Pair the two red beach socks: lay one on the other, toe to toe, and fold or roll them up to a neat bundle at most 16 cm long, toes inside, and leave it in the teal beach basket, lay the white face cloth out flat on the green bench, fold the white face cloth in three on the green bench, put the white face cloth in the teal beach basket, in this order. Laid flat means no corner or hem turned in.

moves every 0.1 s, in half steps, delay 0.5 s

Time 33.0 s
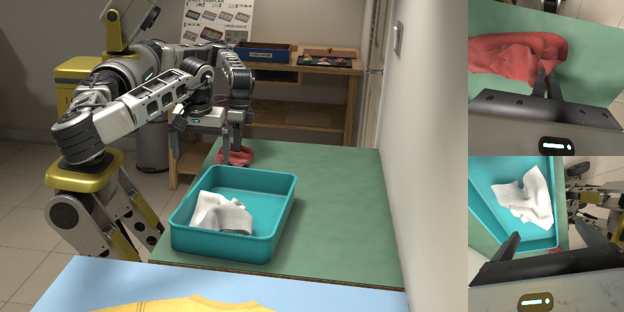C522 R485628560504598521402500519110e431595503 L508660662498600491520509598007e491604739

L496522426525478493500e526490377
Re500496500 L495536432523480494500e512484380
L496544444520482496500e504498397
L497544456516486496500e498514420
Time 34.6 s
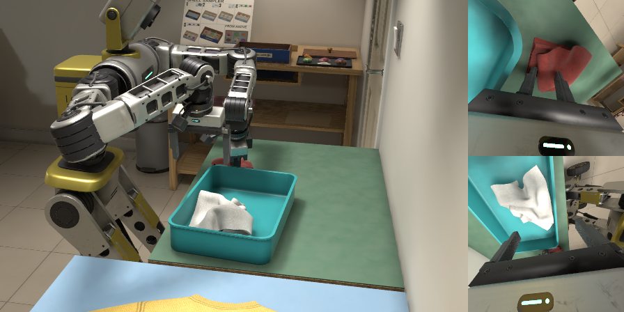C522 R486628560504598521402500519110e431594503 L506661624501594534482467593036e511597676

R519496566492490501500 L527444602478500502500
R523494590490486501500 L530450618484500504506e460486643
R527494602490486499500 L531454624486500503500e444490640
R527494606490486499500 L531454625486500503506e431500632
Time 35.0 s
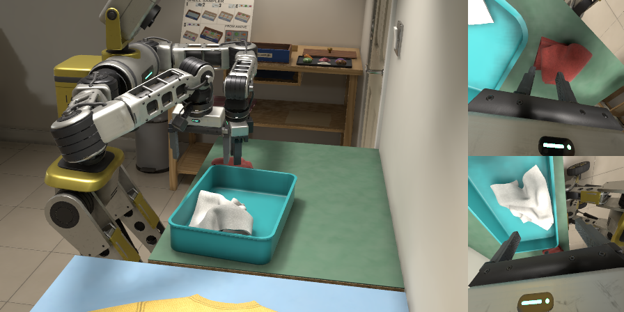C522 R486628562504598520402500519110e433594504 L507649624500600510482490598041e511593691

R527494606490486501500 L531454624486500503500e425502612
R527500606490486501500 L530458616486500503500e423502594
R527514602492486499500 L523468590490500501500
R526528598494488499500e576494595 L516478563494500501500
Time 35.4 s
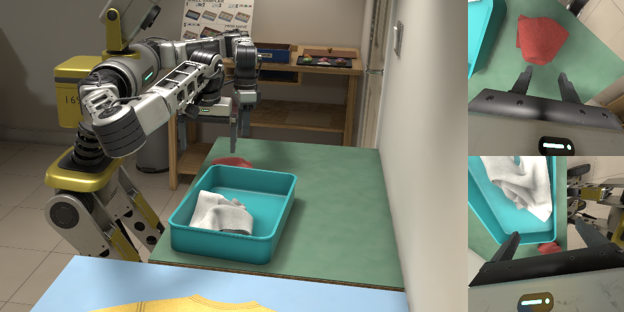C522 R490627577502599515401500511110e449593508 L512638645499600496482504598052e506591715

R526544592494492501500e561500588 L509488529
R523556590496494500500 L503496508500498502503
R523560588498494498500
R523558582498494498500
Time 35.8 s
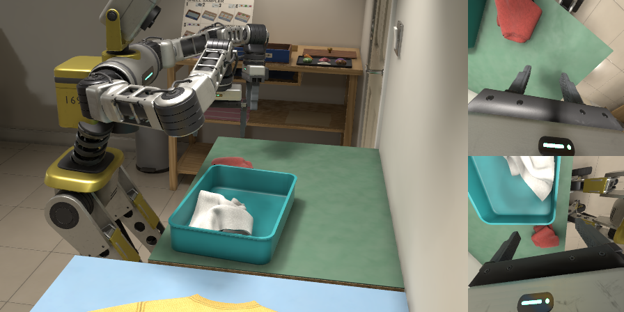C522 R496627603500600506400500499110e481587531 L519628673498599484482516597058e486591743

R516546563498494500500
R510530539
R506514519
R503504506
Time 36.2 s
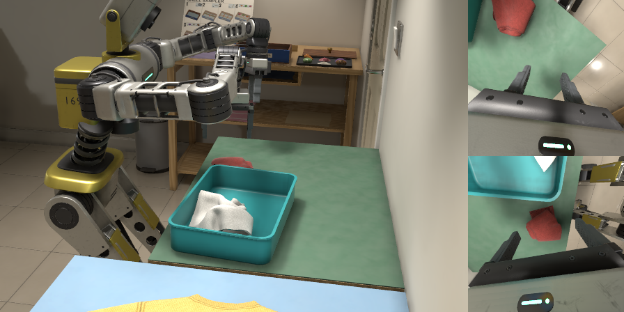C522 R501638623500600501400500494110e493590551 L520626677497598483481516597061e484591745

hold
hold
R502514502500504500500
R503532506500508500500
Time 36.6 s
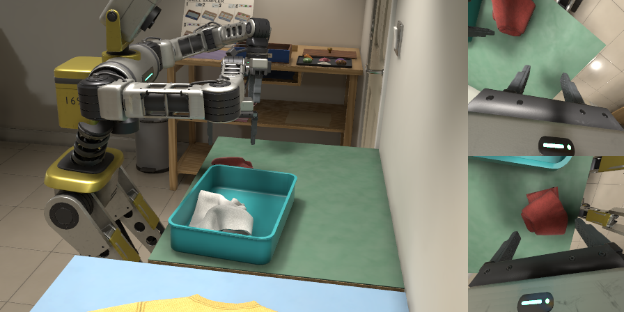C522 R504645633500600500400500491110e497593562 L520626677497598483481516597061e484591745

R503552510500512500500
R501562510500514500500
R501560508500512500500
R502552504
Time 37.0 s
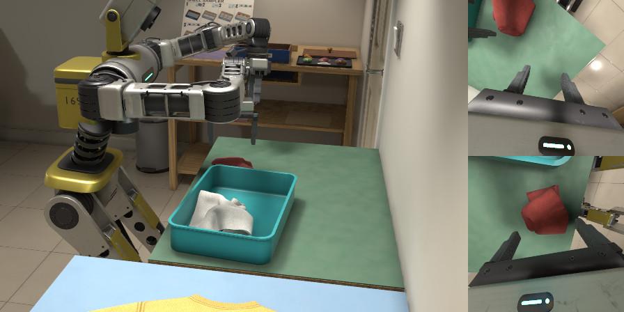C522 R504646633500600500400500492110e497593561 L520626677497598483481516597061e484591745

R500546500
R500542500e498516500
R500532500e500506502
R500520500e500506502
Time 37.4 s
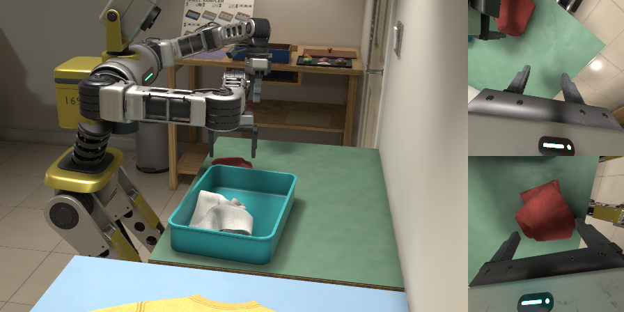C522 R504657635500600500400500501110e497599563 L520626677497598483481516597061e484591745

R498508500
R498504500500500500473
R496502500
R496502500500500500460
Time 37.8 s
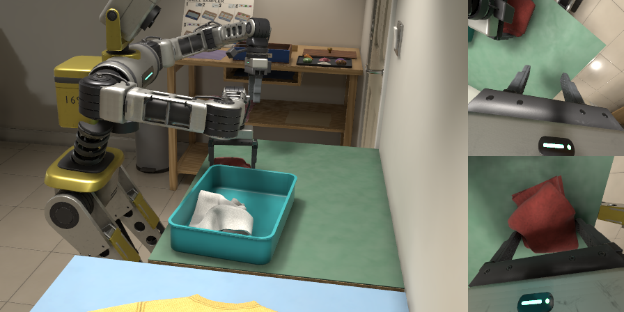C522 R505667636500600500400500502110e497604564 L520626677497598483481516597061e484591745

R498502500500502500490
R498502498500502500490
R498502500500500500490
R498502500500500500490
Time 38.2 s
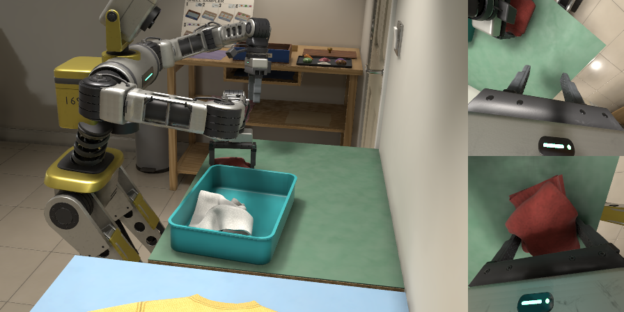C522 R504669636500600500400500502083e497605564 L520626677497598483481516597061e484591745

R496502500500500500490
R498502500500500500490
R498502500500500500490
R498502500500500500490
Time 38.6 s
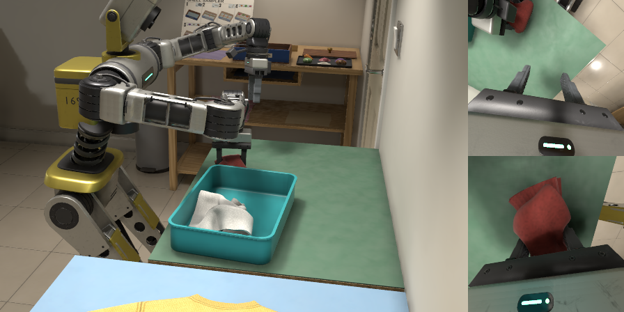C522 R504669636500600500400500503055e497605564 L520626677497598483481516597061e484591745

R498502500500498500490
R500502500500500500490
R500502500500500500490
R500502500500500500490
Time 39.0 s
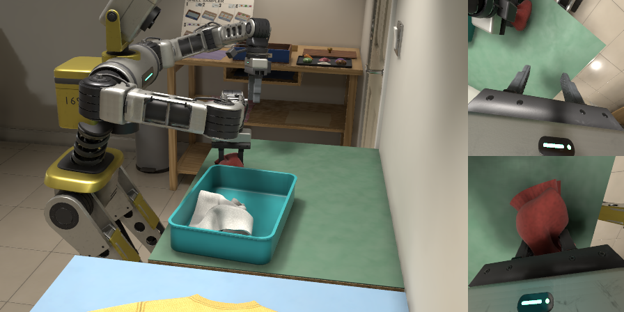C522 R503669636500600500400500503042e497605564 L520626677497598483481516597061e484591745

R500502500500500500490
R500502500500500500490
R500502500500500500490
R500502500500500500490
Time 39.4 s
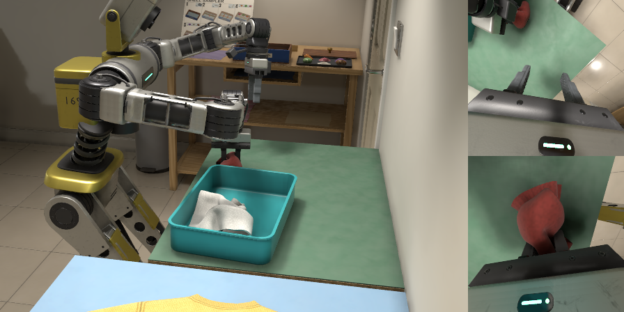C522 R503669636500600500400500503025e497605564 L520626677497598483481516597061e484591745

R500502500500500500491
R502502500500500500491
hold
hold
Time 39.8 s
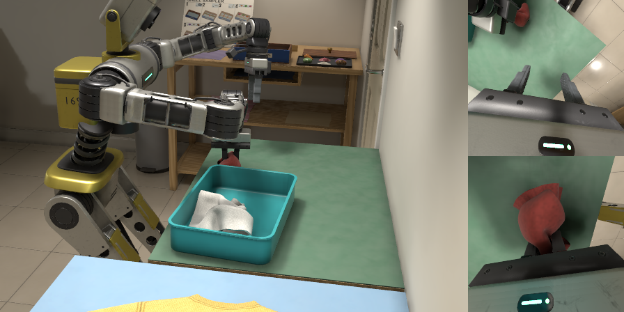C522 R503669636500600500400500503018e497605564 L520626677497598483481516597061e484591745

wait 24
R500490498
R500472498
R502450500
R502432500
R502420496
R503414490
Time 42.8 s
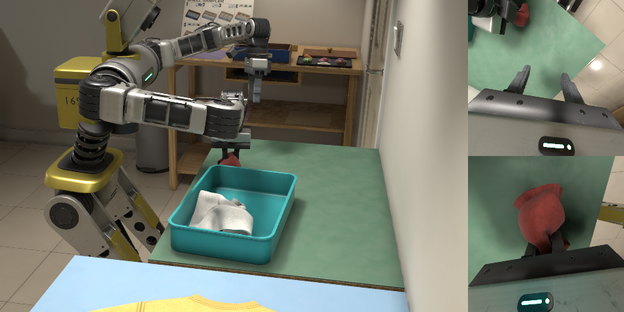C522 R503668636500600500400500503018e497605564 L520626677497598483481516597061e484591745

R506412483
R510416477
R510436479e492460483
R507458485
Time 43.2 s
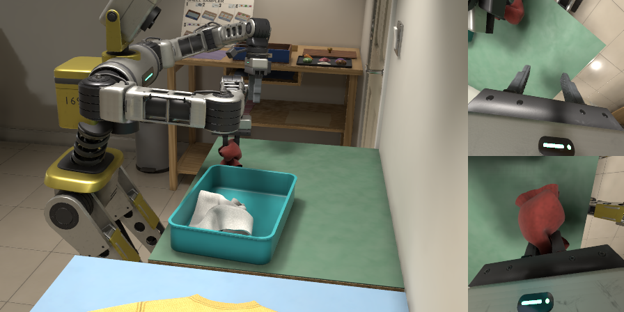C522 R503657635500600500400500503018e497600563 L520626677497598483481516597061e484591745

R503480494
R502494498
hold
hold
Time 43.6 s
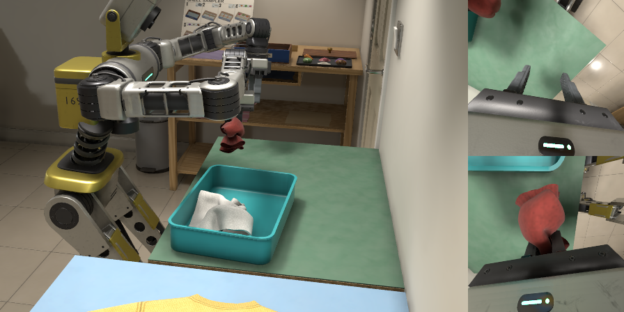C522 R505638631500600501400500503018e496591560 L520626677497598483481516597061e484591745

hold
R508502479500502500500
R519502454500506498500
R532502422500510496500
R542502399500512496500
R547502387498514496500
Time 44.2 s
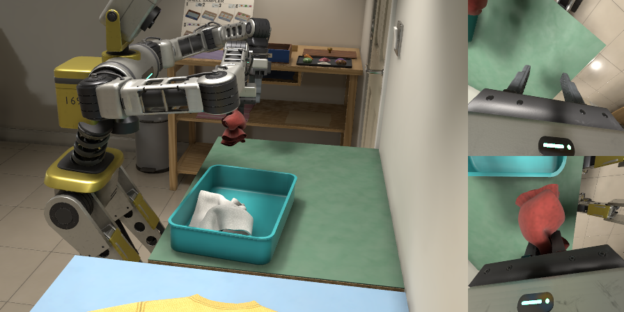C522 R505634630500600500400500502018e495587559 L520626677497598483481516597061e484591745

R546504385498516496500
R545510389498516496500
R542520397500514496500e456506442
R534546418500510496500e465516457
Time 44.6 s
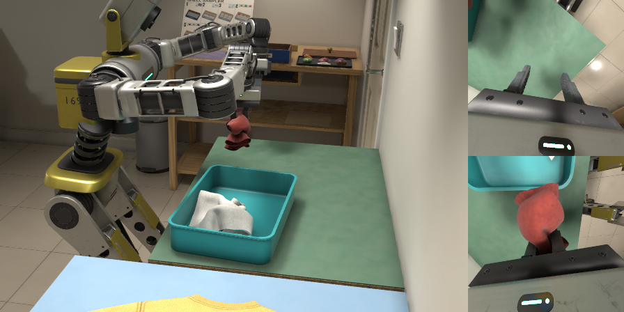C522 R510634620502600500400502507018e493588550 L520626677497598483481516597061e484591745

R524572443498508496500
R516588464
R510590477500504498500
R505580487
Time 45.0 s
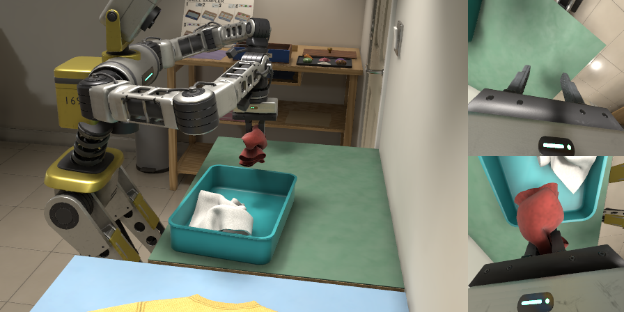C522 R520636595504600499402504517018e483591533 L520626677497598483481516597061e484591745

R502566496
R500546500
R500530500
hold
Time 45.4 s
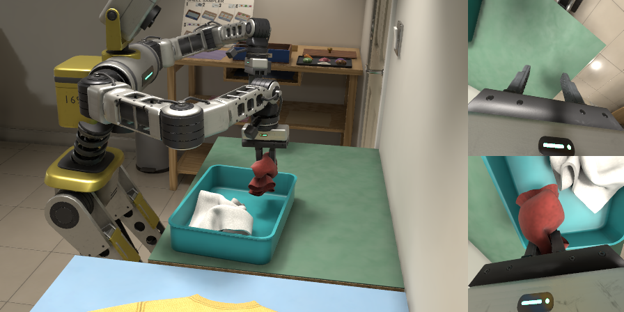C522 R526650581506600498403506523018e478597526 L520626677497598483481516597061e484591745

R500500500500500500511
R496496502
R494496503500502500529
R492496501
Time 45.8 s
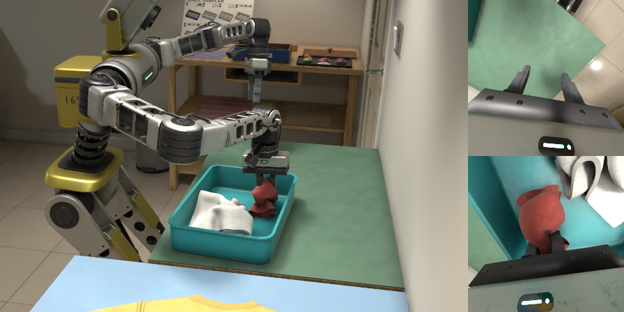C522 R527665580507600498403507523018e477604525 L520626677497598483481516597061e484591745

R492494501500500500530
R492496503
R494494503
R496484500
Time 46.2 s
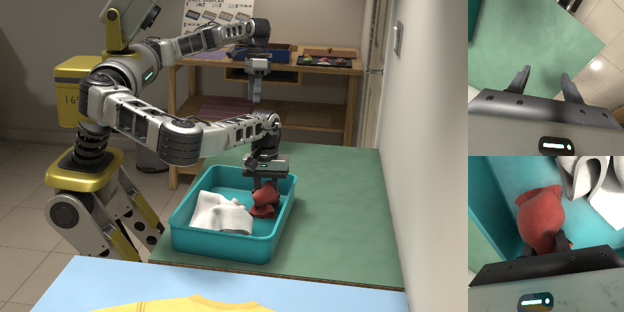C522 R526666580507600498403507523044e477604525 L520626677497598483481516597061e484591745

R496468500
R494448501e497470494
R492428501
R484414504
